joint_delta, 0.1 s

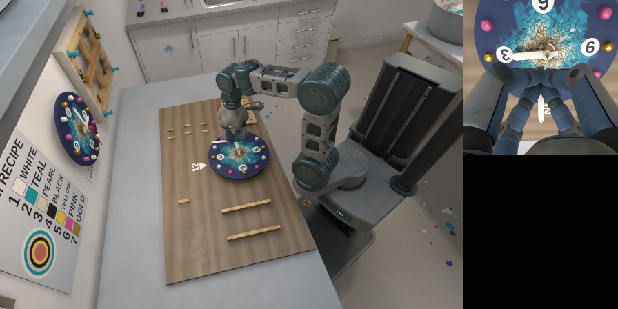R joints 10 62 0 112 0 68 -88, 319 -333 134, 1 -1 -100, 96 27 0, 4, tips 0 -11 157, 10 0 158, 0 11 158, -12 0 157. Torso joints 542. Base. Camera 678 224 839, -33 -54 -77, -81 58 -6

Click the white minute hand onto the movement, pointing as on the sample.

R496506474522502510446496t500518489i471500480m500470479r528500480 B500500500
